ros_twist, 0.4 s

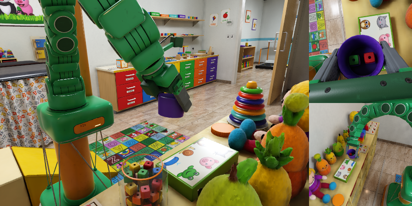R 668 62 1008, 0 60 -80, 100 0 0, 76. Camera 990 -323 1174, -68 66 -32, 70 71 -2

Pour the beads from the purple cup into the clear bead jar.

twist: {linear: {x: 0.040, y: -0.232, z: -0.008}, angular: {x: -0.41, y: -0.01, z: 0.00}}
gripper: {position: 0.066}
